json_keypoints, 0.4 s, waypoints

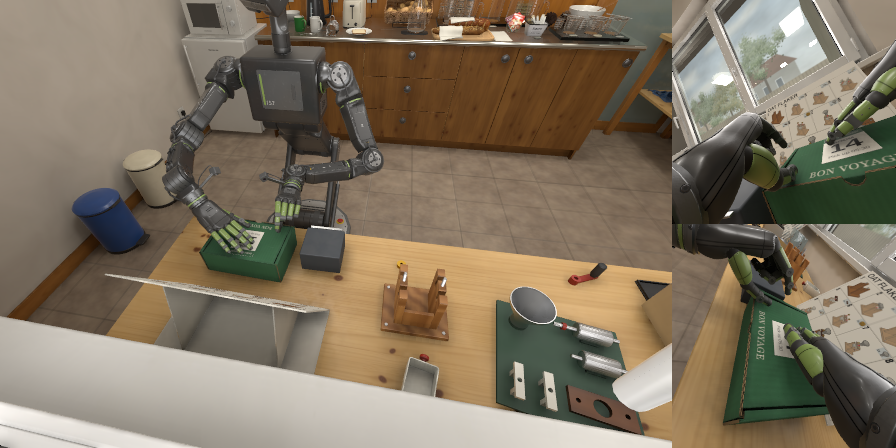R 620 -32 64, 0 9 -100, 43 90 8, 29, tips 55 104 74, 27 143 97, 10 153 101, -17 145 98, -40 123 85. L 596 123 110, 81 -1 -59, -57 -22 -79, 17, tips 15 -25 124, 15 -70 125, 7 -43 75, -10 -40 66, -22 -39 59. Base. Camera 1181 422 756, -69 -14 -71, -18 98 -2
{"right": {"points": [620.1, -42.6, 183.6, 609.1, -53.7, 62.1, 630.3, -9.3, 66.2], "thumb": [55.5, 103.7, 74.0], "index": [27.0, 143.0, 97.3], "middle": [9.9, 153.2, 101.3], "ring": [-17.4, 144.9, 97.5], "little": [-40.0, 122.6, 84.9]}, "left": {"points": [499.1, 124.7, 180.6, 585.8, 118.9, 95.9, 606.9, 127.1, 124.9], "thumb": [15.5, -25.0, 124.1], "index": [14.9, -70.2, 125.5], "middle": [6.6, -43.5, 74.6], "ring": [-10.0, -40.2, 65.9], "little": [-21.7, -39.3, 59.5]}, "base": [0.0, 0.0, 0.000]}

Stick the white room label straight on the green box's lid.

{"right": {"points": [638.0, -67.0, 186.2, 626.1, -79.5, 65.1, 646.8, -37.3, 67.9], "thumb": [55.2, 103.9, 74.8], "index": [27.1, 143.0, 97.3], "middle": [2.3, 148.8, 107.6], "ring": [-17.5, 144.8, 96.6], "little": [-40.1, 122.1, 85.4]}, "left": {"points": [498.7, 124.9, 182.6, 582.1, 118.1, 93.5, 609.3, 128.5, 130.5], "thumb": [15.4, -15.1, 125.1], "index": [14.6, -70.2, 125.5], "middle": [6.6, -43.5, 74.0], "ring": [-10.0, -40.2, 66.1], "little": [-21.2, -39.3, 59.2]}, "base": [0.1, 0.0, 0.000]}
